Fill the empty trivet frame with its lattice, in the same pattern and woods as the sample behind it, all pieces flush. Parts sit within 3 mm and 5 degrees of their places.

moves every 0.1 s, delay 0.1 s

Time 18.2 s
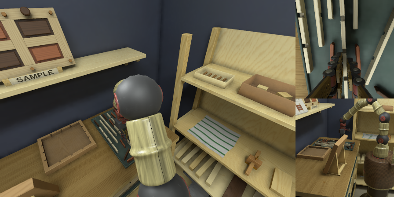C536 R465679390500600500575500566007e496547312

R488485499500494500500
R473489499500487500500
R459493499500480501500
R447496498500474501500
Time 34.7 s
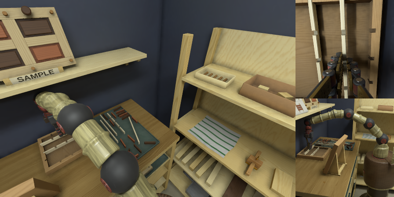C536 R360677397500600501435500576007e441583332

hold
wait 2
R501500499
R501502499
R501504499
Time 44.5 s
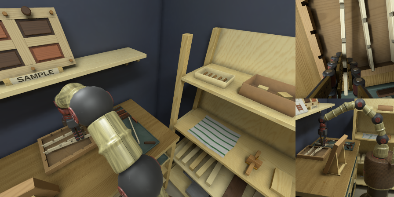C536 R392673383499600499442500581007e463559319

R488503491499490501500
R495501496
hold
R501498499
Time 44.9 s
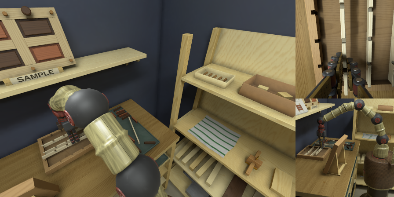C536 R388674381499600498435501576007e461560319

hold
hold
hold
R501498500
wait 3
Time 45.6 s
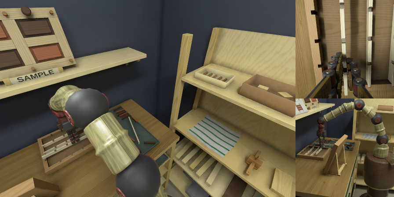C536 R388674381498600498435501576007e461560319

R501500499
R501502499
R501503499500500501500
R501503499
R501502499
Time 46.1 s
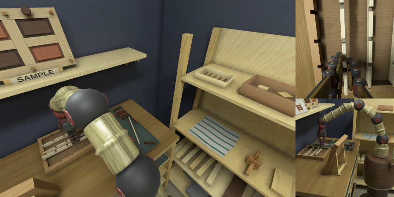C536 R388675381498600498435500576007e461561319

R502501498499499501500
R503500498
R504499498
R504499499
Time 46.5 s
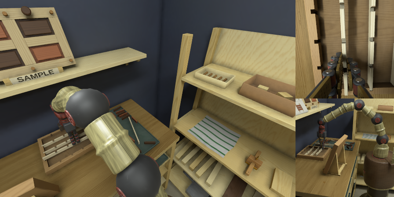C536 R389676381497600497434500575007e462561320

R504500501501501499500
R503500502501501498500
R501500501501501498500
R501500501501502499500
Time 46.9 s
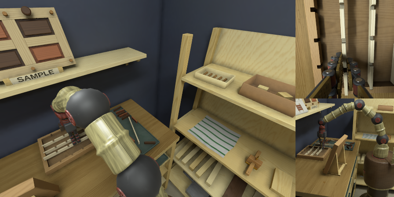C536 R389677381498600498435500576007e461561320

R501499501501501499500
R502499500
R503499499501499499500
R503500499501498499500
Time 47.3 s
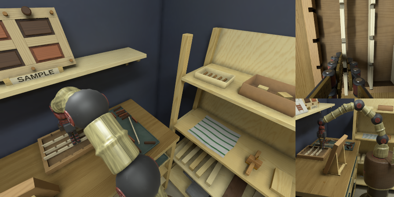C536 R389677381499600499435500576007e461561319

R503500499
R502501499
R501502500500500499500
R501502500
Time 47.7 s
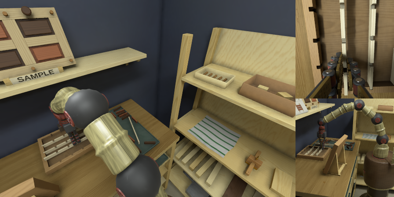C536 R389677381499600500435499576007e461561319

hold
hold
hold
R501500499
R501502499
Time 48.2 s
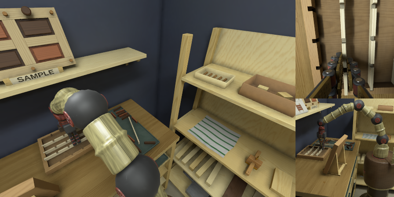C536 R389678381500600500435500576007e460561320

R501504499
R501505499
R501505499
R501504499
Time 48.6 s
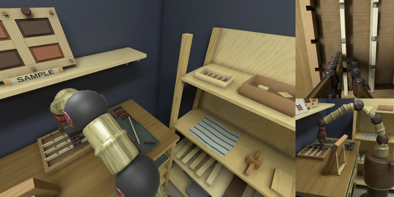C536 R389680381500600500435500576007e460562320

R501502499
hold
hold
R501500499500500500513
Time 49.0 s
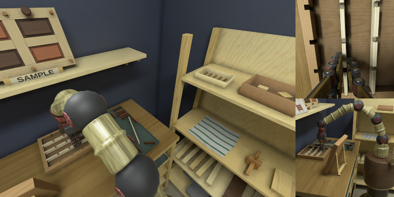C536 R389681381500600500435500576007e459563320

hold
hold
hold
hold
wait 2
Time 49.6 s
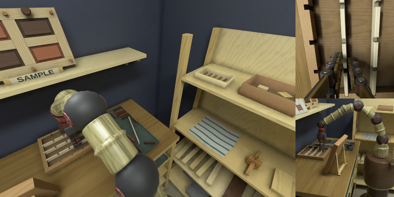C536 R389682381500600500435500576017e459563320

hold
R501495500
R501488500
R502482500500501500500
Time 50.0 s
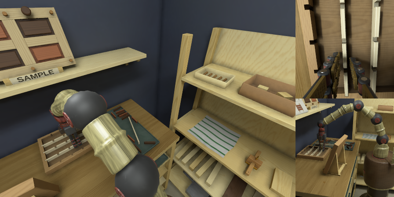C536 R389681381500600500435500576020e460562320

R508481501500504500500
R517484503500510500500
R533488506500519500500
R547493509500527500500
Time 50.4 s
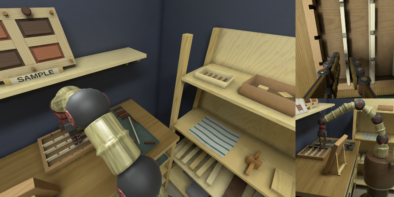C536 R392675382500600500440500580020e463559319

R558496512500533500500
R563498513500536500500
R564498513500538500500
R564499513500538499500
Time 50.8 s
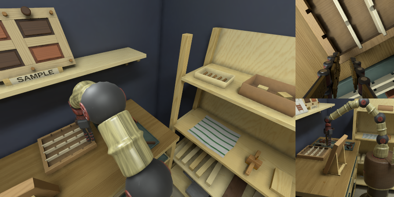C536 R415673387499600500483500599020e475553317

R564499513500538498500
R564498513500538499500
R564498513500538499500
R563498512500537499500
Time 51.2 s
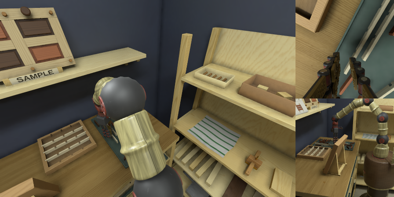C536 R446673393499600500546501589020e491549315

R561499512500536498500
R557499512500534498500
R549503509500529498500
R538506507500522499500
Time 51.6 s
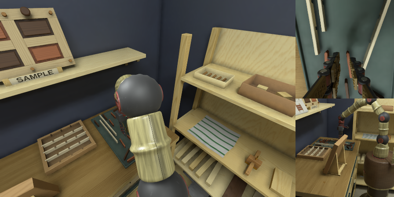C536 R471674399499600499584501554020e498548316

R524509504501514499500
R512509502501507499500
R504505500
hold
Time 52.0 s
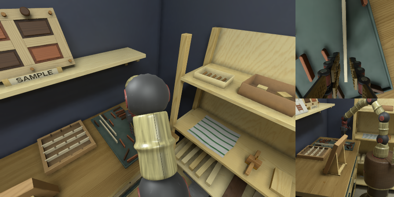C536 R479678401499600500593501538020e500549317

hold
hold
hold
R498499506
R495500513
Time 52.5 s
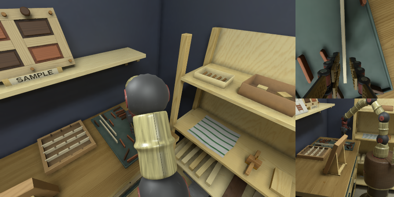C536 R480678401500600500593500538020e500549317

R493501516
R493501514
R496501507
R499503501
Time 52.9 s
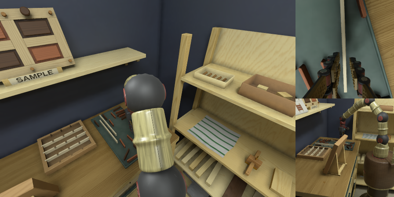C536 R477679407500600500593500538020e498552323

R501505499
R501506499
R500507499
R500506499
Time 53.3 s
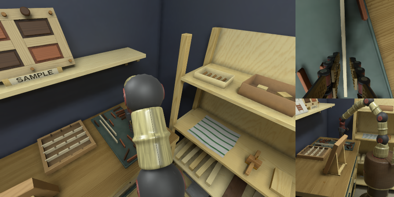C536 R477682408500600500593500538020e498553325

R500503498
hold
hold
hold
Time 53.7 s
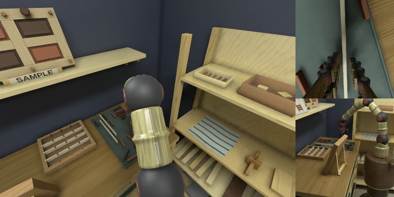C536 R477684408500600500593500538020e498553325

R501498499500500500480
hold
hold
R500498499
hold
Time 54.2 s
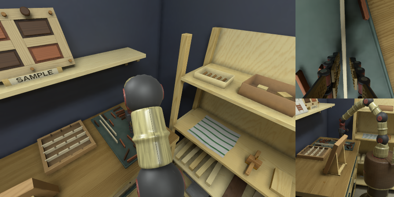C536 R477684408500600500593500538019e498553325

hold
hold
hold
hold
